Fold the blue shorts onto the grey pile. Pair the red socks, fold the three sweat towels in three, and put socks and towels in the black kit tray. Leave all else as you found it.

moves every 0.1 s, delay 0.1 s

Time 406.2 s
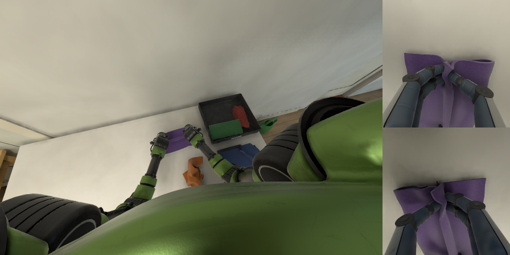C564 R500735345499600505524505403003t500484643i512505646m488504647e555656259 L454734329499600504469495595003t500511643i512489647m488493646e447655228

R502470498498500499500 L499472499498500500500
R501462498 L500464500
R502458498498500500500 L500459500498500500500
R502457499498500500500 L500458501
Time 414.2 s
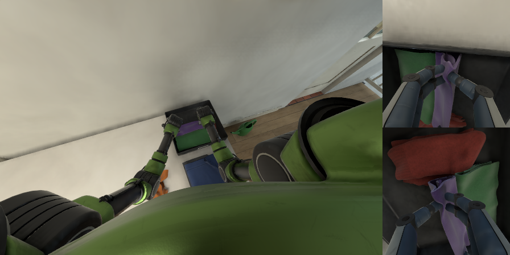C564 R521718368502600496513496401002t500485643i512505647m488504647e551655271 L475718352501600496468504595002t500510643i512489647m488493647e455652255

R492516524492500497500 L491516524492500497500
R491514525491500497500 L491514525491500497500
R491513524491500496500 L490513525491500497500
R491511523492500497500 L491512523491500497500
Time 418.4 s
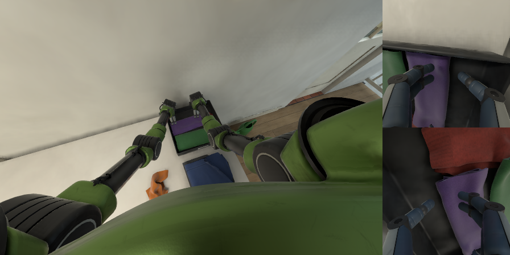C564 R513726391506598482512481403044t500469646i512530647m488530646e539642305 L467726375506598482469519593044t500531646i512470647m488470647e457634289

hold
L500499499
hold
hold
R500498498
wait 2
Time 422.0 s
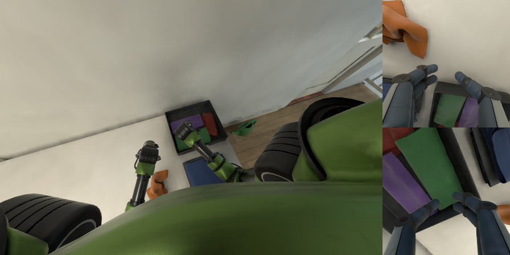C564 R497701333500600500492500400024t500479645i512520647m488520647e558655257 L449700300500600500457500590032t500525646i512476647m488476646e443650199

L501500499
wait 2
B498502500
B492509502
B483518504
B474527507
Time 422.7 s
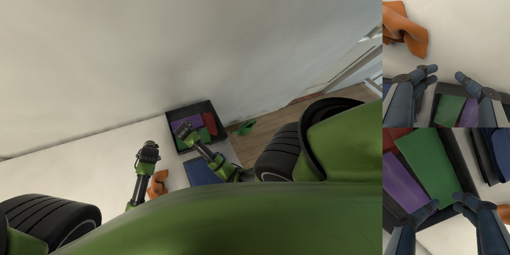C564 R497702332500600500492500400024t500479645i512520647m488520647e557655255 L448700299500600500457500590032t500525646i512476647m488476646e442650198

L497499494 B467535509
B462541510
B459545510
B457546511
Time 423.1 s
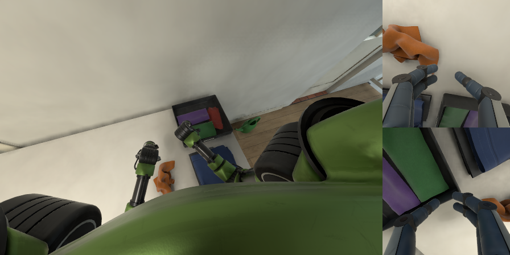C564 R497701332500600500492500400024t500479645i512520647m488520647e558655256 L448700299500600500457500590032t500525646i512476647m488476646e442649198

B458545511
B460542510
R502500500 B465537509
B471531508
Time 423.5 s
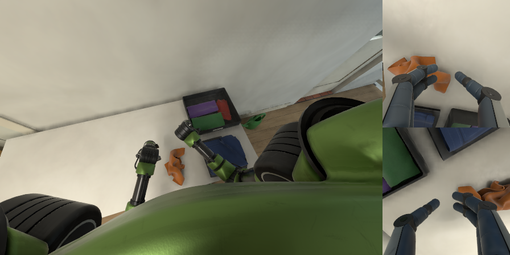C564 R497701333500600500492500400024t500479645i512520647m488520647e559655257 L449700300500600500457500590032t500525646i512476647m488476646e444650200

B479523506
B487514503
hold
hold
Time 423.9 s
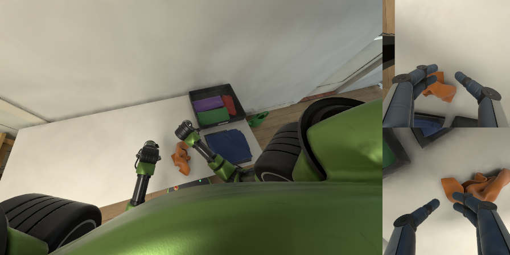C564 R498701334501600501492501400024t500479645i512520647m488520647e560655259 L450700301500600501457499590032t500525646i512476647m488476646e444650201

hold
hold
hold
hold
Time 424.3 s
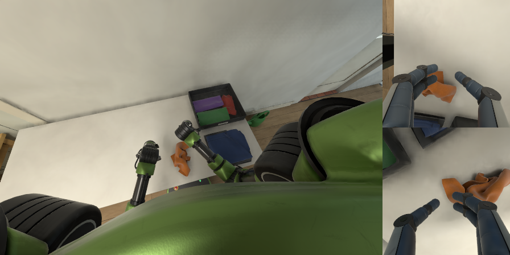C564 R497702332500600500492500400024t500479645i512520647m488520647e558655256 L449700300500600500457500590032t500525646i512476647m488476646e442650198

hold
hold
hold
R501507499500499500500
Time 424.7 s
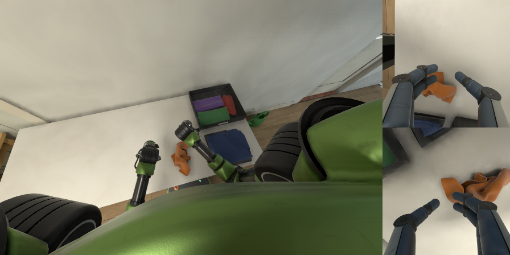C564 R497701333500600500492500400024t500479645i512520647m488520647e559655257 L449700300500600500457500590032t500525646i512476647m488476646e443650200

R500515498500497500500
R499526496500495500500
R499532495500494500500
R499536496500494501500
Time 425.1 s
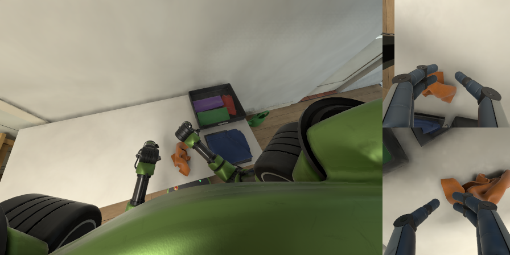C564 R497706332501600500495500400024t500479645i512520647m488520647e559655256 L449700300500600500457500590032t500525646i512476647m488476646e443650199

R499538497500495501500
R500539498500496501500
R500538498500497500500
R500535498
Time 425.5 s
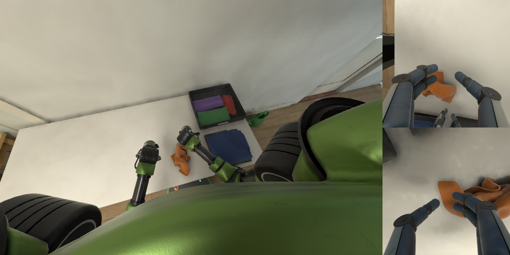C564 R496719331500600500501500400024t500479645i512520647m488520647e560655256 L449700300500600500457500590032t500525646i512476647m488476646e443650199

R500530499
R501524499500499501500
R501517499
R501510499
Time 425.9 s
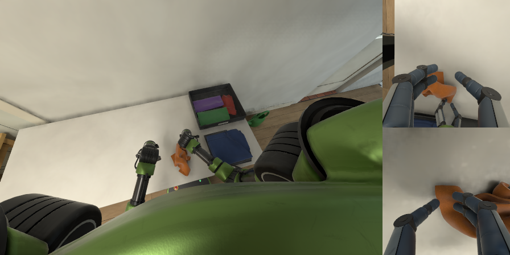C564 R496731331500600499503499400024t500479645i512520647m488520647e559655257 L449700300500600500457500590032t500525646i512476647m488476646e443650199

hold
R500501499501500500500
hold
hold
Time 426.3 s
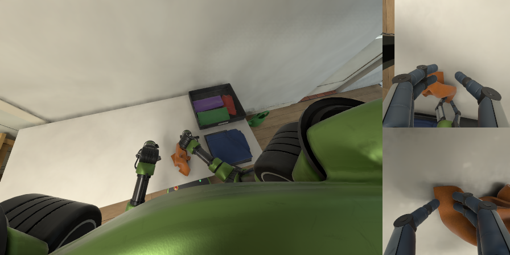C564 R496733331500600500504500400024t500479645i512520647m488520647e558655257 L449700300500600500457500590032t500525646i512476647m488476646e443650199

hold
R501500499
R501501499
R501502499
R500503500
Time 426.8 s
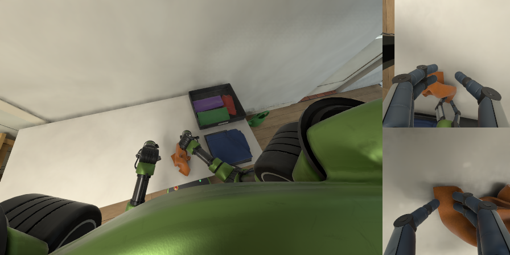C564 R496734331500600500504500400024t500479645i512520647m488520647e558655257 L449700300500600500457500590032t500525646i512476647m488476646e443650199

R500503500
hold
R501502499
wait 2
Rt500504500i500495500m500496500
hold
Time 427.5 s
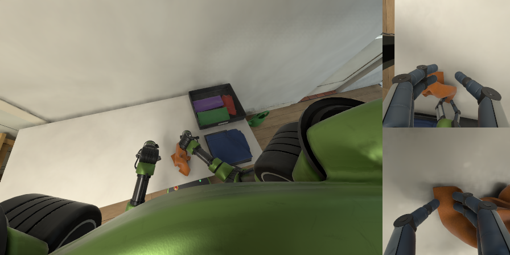C564 R496734331500600500504500400024t500479645i512520647m488520646e558655257 L449700300500600500457500590032t500525646i512476647m488476646e443650199

R501502500t500504500i500495500
Rt500505500i500495500m500496501
R501502500i500495500
Rt500505500i500495500m500496501
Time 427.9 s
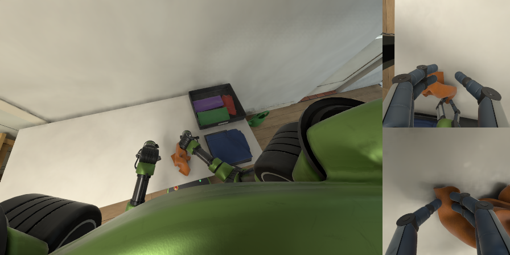C564 R496734331500600500504500400014t500484645i512514647m488516646e558655257 L449700300500600500457500590032t500525646i512476647m488476646e443650199

Rt500505500i500495500m500495500
Rt500505500i500494500m500495500
Rt500505500i500494500m500495500
R501502499t500506500i500494499m500495500
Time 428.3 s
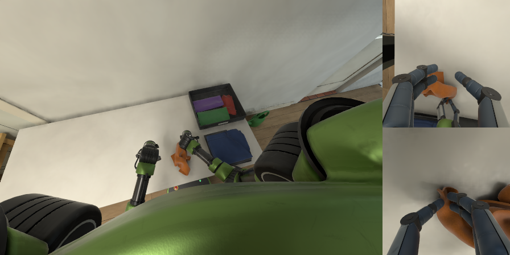C564 R496734331499600500504500400006t500488646i512510647m488512647e558655257 L449700300500600500457500590032t500525646i512476647m488476646e443650199

Rt500501499i500493499m500495500
Ri500497499m500495500
Rm500495500
Rm500495500
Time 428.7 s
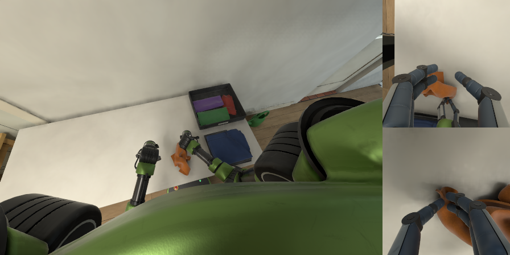C564 R496734331500600500504500400002t500488646i512507648m488507647e558655257 L449700300500600500457500590032t500525646i512476647m488476646e443650199

Rm500495500
Rt500509496i500492496m500494497
Rt500518491i500485493m500488493
R501502499t500524487i500480490m500484490
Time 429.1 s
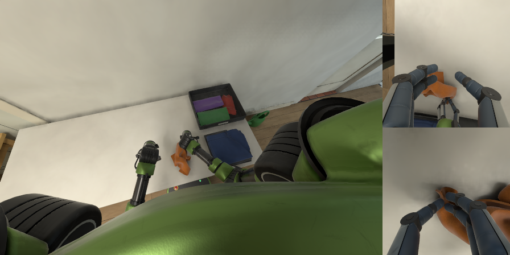C564 R496734331500600500504500400000t500488646i512507647m488502647e558655257 L449700300500600500457500590032t500525646i512476647m488476646e443650199

hold
R501502499
Rm500487493
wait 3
R501503499
hold
hold
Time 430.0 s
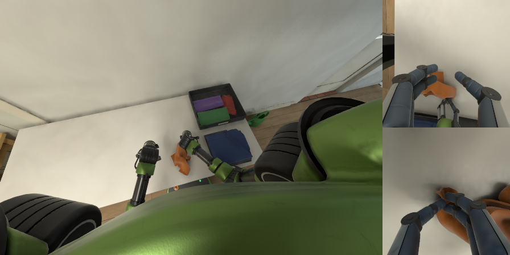C564 R496735331500600500504500400000t500490644i512506646m488500645e558655257 L449700300500600500457500590032t500525646i512476647m488476646e443650199

R501502499
R501501499 Lt500499500
R501496499 L503502500i500501500m500501500
R502491499 L506505500
R503484499499500500500t500521489 L510509500
R504480500499500501500 L513512500
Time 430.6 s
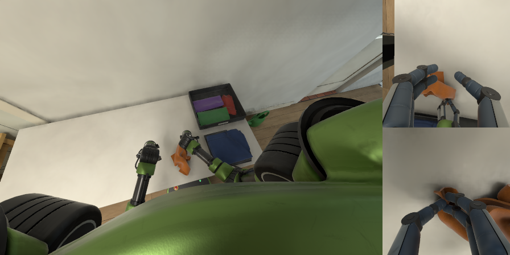C564 R497733331500600500504500400000t500492644i512506647m488498644e559655257 L450701300500600500457500590031t500524645i512477647m488477646e442650199

R505478500 L516513500
R508478500499500502500 L517514500
R510479500499500502500 L517514500
R513481500499500503500 L517515500
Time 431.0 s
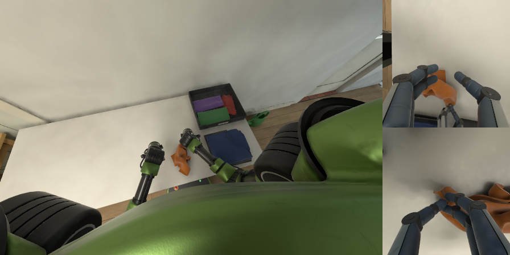C564 R498726331498600499504499400000t500492644i512506647m488498644e560655255 L455705301500600500457500590030t500524645i512477646m488477646e440650201

R515483501499500503500 L517514501
R517484501499500504500 L517513501
R517486500499500504500 L515511501
R515488500500500504500 L513510500
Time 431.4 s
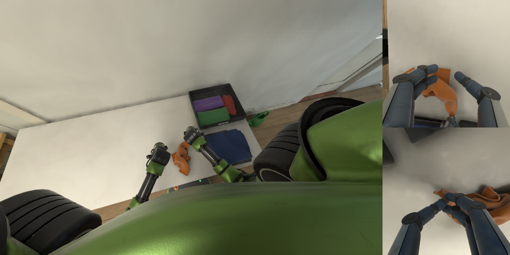C564 R503720332495600498504498400000t500492644i512506647m488498644e563655251 L460711301500600500457500590030t500524645i512477646m488477646e438651204

R513492500 L509508499
R510494500500500502500 L507505499
L504503499
hold
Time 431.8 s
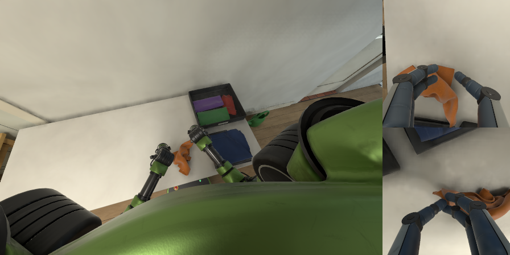C564 R508717332491600497504498400000t500492644i512506647m488498644e565654247 L464714301500600500457500590030t500524645i512477646m488477646e437652206

hold
hold
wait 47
R502498495 L501501501500502500500
R504496490 L502504503500504500500t500496499i500503499m500502499
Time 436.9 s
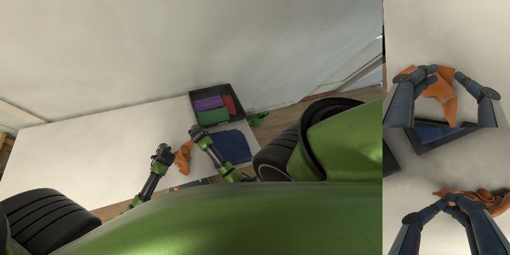C564 R508716332490599497504497400000t500493644i512506647m488498644e565654246 L465714301500600500457500590030t500524645i512477646m488477646e437652207

R506494484 L504506505500506500500t500499500i500500501m500499500
R507492480 L505508506500507500500t500497499i500502500m500502500
R507491477 L505509506500508500500t500501500i500500501m500500501
R508491476 L505509506500509500500
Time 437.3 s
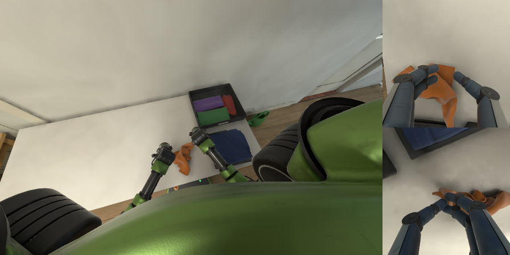C564 R510714326490599497504498400000t500493644i512506647m488498644e568653243 L466716303500600500464500593027t500522645i512478647m488478646e438652208

R508491476 L505509507500509499500
R508491477 L505509507501509500500
R507491479 L504508507501508500500
R506493481 L504507505500507500500
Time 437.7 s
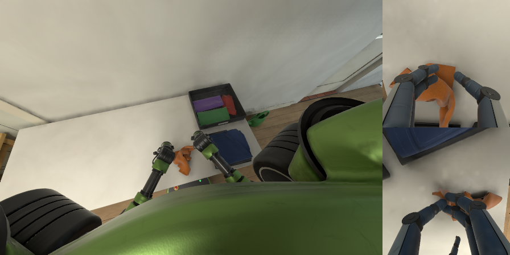C564 R513711318490599497504498400000t500493644i512506647m488498644e574650237 L467720306500600500474500597028t500523645i512478647m488477647e439653210

R505495484 L503506504500505500500
R504496489 L502504502500504499500
R502497493 L501502501
hold
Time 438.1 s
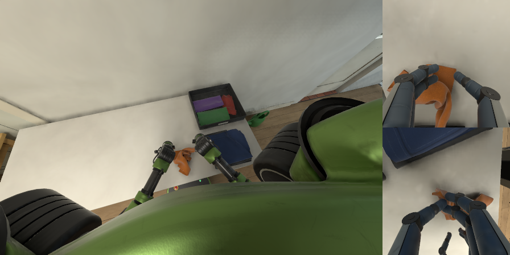C564 R514709313490599497504498400000t500493644i512506647m488498644e578648234 L468722307500600500480500598028t500523645i512478647m488477647e440653211

hold
L500500500
hold
hold
hold
R500500500
hold
hold
hold
R500500499
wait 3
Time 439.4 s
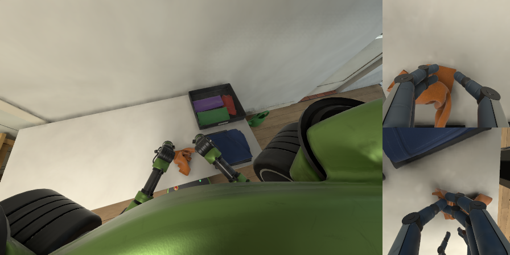C564 R514709313490599497504497400000t500493644i512506647m488498644e579648234 L468722308501600500481500598028t500523645i512478647m488477647e440653211

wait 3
L500502502500501501500
L500506504500502501500
L502510506500504500500
R500500500 L503513507500505500500
L505514507500505500500
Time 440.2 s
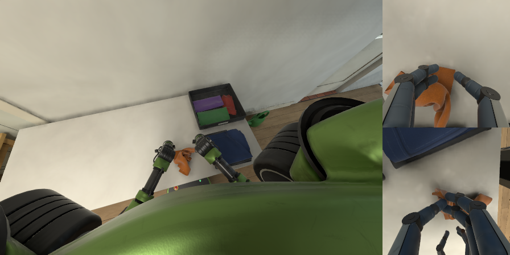C564 R515709313490599497504497400000t500493644i512506647m488498644e579648234 L469724309500600500483500599028t500523645i512478647m488477647e440653212

L505516505500504500500
L507516503500504500500
L508515500501504500500
L508513496
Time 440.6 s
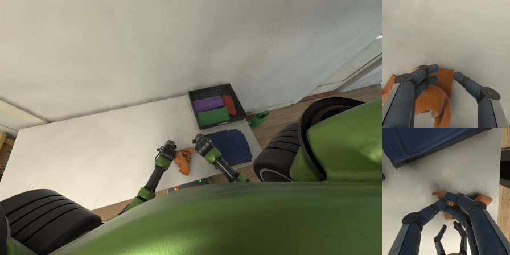C564 R514709313490599497504497400000t500493644i512506647m488498644e579648234 L470729311500600500489500599028t500523645i512478647m488478647e442654215

L507510493
L505506492
L503503493
L501501495
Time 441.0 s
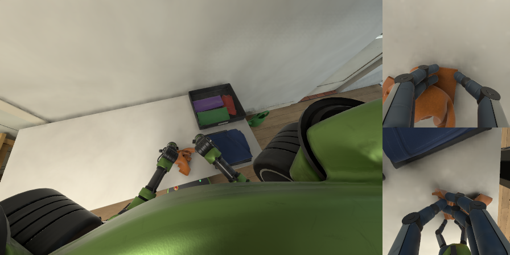C564 R514709313490599497504497400000t500493644i512506647m488498644e579648234 L473733309500600500491500600028t500523645i512478647m488478647e441654216

hold
hold
hold
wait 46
L504500500
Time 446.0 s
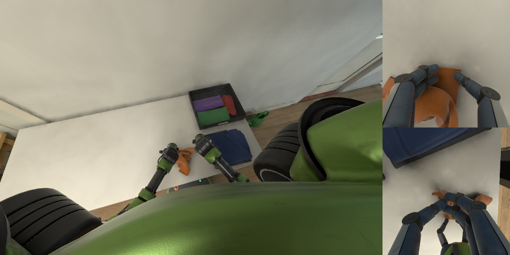C564 R514709313490599497504497400000t500493643i512506647m488498644e579648234 L473733308500600500491500600028t500523645i512478647m488478647e441654215

L507500500499500500500
hold
hold
hold
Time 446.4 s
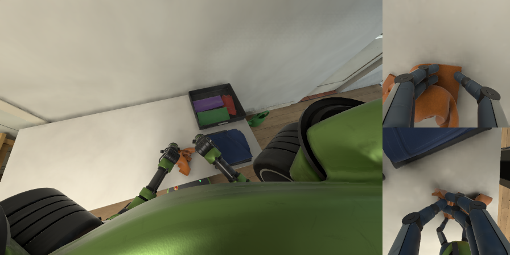C564 R514709313490599497504497400000t500493643i512506647m488498644e579648234 L475734308500600500491500600028t500523645i512478647m488478647e441654216

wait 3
L500501500
L500502500
L500503499
L500503499
hold
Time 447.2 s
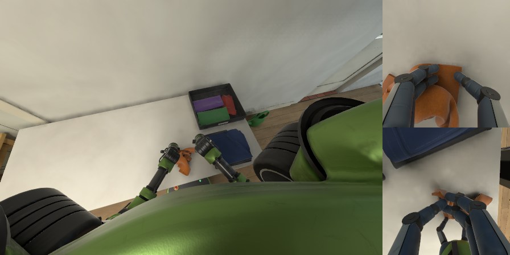C564 R514709313490599497504497400000t500493643i512506647m488498644e579648234 L475734309500600499491501600028t500523645i512478647m488478647e441654217

L500502499i500500499
hold
Lt500500501m500501500
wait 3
Lt500501500
Lt500499500m500501499
Lt500494500i500504501m500505500
Li500504500
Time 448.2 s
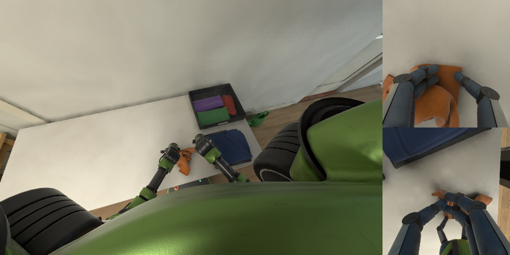C564 R514709313490599497504497400000t500493643i512506647m488498644e579648234 L475735309500600500491500600027t500523646i512478646m488478647e441654217

L500502499t500494500i500505500
Lt500494500i500505500m500505500
Lt500495500i500505500m500505500
Lt500495500i500505500m500505500
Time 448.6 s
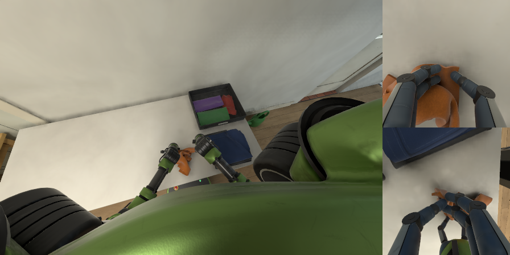C564 R514709313490599497504497400000t500493643i512506647m488498644e579648234 L475735309500600500491500600016t500516646i512483647m488483647e441654217

Lt500495500i500505500m500505500
Lt500495500i500505500m500505500
Lt500495500i500505500m500505500
Lt500495500i500505500m500505500
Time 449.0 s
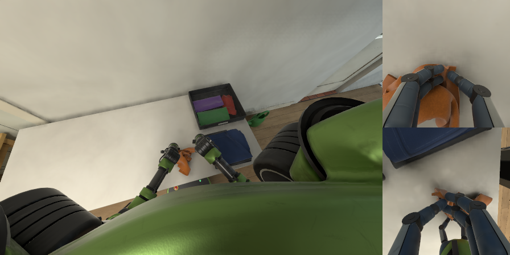C564 R514709313490599497504497400000t500493643i512506647m488498644e579648234 L475735309500600500491500600004t500510646i512488647m488489647e441654217

Lt500494500i500505500m500505500
Lt500499500i500506500m500506500
Li500507499m500507499
L499502499i500505499m500502499
Lt500487494i500509496m500509496
Lt500478489i500515492m500515492
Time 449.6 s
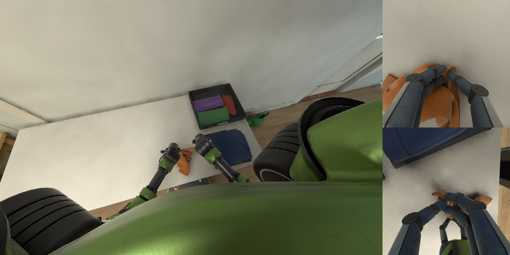C564 R514709313490599497504497400000t500493643i512506647m488498644e579648234 L475734309500600500491500600000t500509647i512492648m488492648e441654217

Lt500473485i500519490m500520490
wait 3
L500502499
hold
hold
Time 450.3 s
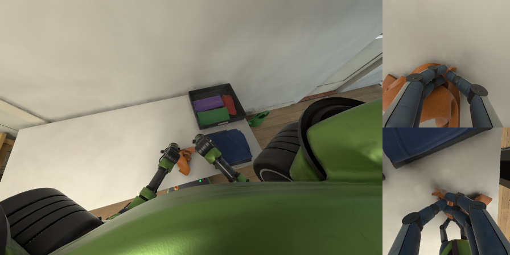C564 R514709313490599497504497400000t500493643i512506647m488498644e579648234 L475735309500600500491500600000t500507646i512493647m488493647e441654217

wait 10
R499496501 L498492499
R499492503501499499500 L495480499500499500500
R498486505501499498500 L492466500501498500500
R497482507501498498500 L489457501501497500500
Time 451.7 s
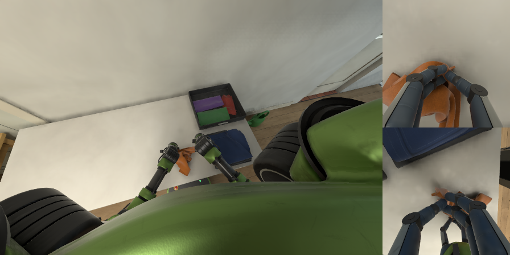C564 R514708314491600497504498400000t500493643i512506647m488498644e579648234 L474730308500600500490500600000t500507646i512493647m488493647e441654216

R496478509501498498500 L487452502500496500500
R496475511501498498500 L486451503500496500500
R495473513501498497500 L486452505500496500500
R494471514501497497500 L486452507500496500500
